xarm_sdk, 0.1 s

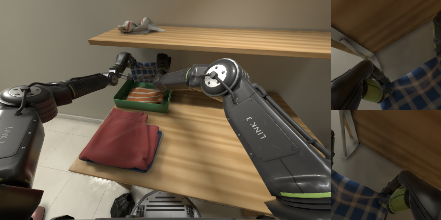R 771 28 199, 88 1 -47, 46 -9 88, 0, tips 17 35 124, 22 50 126, 4 50 125, -13 47 122, -28 49 109. L 800 195 193, 83 -31 -47, -47 8 -88, 0, tips 15 -35 125, 21 -50 126, 4 -51 125, -12 -47 122, -28 -49 109. Base. Head 0 46. Camera 104 2 478, 69 0 -72, 0 -100 0
right.set_servo_cartesian([771.2, 27.9, 198.8, 117.9, -4.8, 88.3])
right.set_gripper_position(0)
right.move_thumb(16.6, 35.0, 124.4)
right.move_index(22.1, 49.7, 125.5)
right.move_middle(4.5, 49.7, 124.7)
right.move_ring(-13.0, 47.3, 122.0)
right.move_little(-27.9, 48.9, 109.4)
left.set_servo_cartesian([799.6, 195.2, 192.6, -118.1, -4.8, -108.0])
left.set_gripper_position(0)
left.move_thumb(14.5, -35.3, 124.8)
left.move_index(21.0, -49.9, 125.5)
left.move_middle(3.5, -50.6, 124.8)
left.move_ring(-12.5, -47.2, 122.0)
left.move_little(-27.6, -48.9, 109.4)
base.move(0.0, 0.0, 0.0)
head.move(-0.1, 45.8)

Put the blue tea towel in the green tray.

right.set_servo_cartesian([767.4, 29.2, 188.0, 118.9, -4.7, 88.8])
right.move_thumb(18.6, 63.7, 111.8)
right.move_index(18.4, 31.7, 116.8)
right.move_middle(4.9, 43.1, 120.9)
right.move_ring(-13.0, 47.1, 121.8)
right.move_little(-27.8, 48.9, 109.4)
left.set_servo_cartesian([796.1, 196.5, 182.5, -119.1, -5.2, -107.4])
left.move_thumb(18.6, -65.6, 111.3)
left.move_index(19.1, -32.2, 117.2)
left.move_middle(4.3, -44.1, 121.4)
left.move_ring(-12.5, -47.0, 121.9)
left.move_little(-27.6, -48.8, 109.4)
base.move(-0.1, -0.1, 0.0)
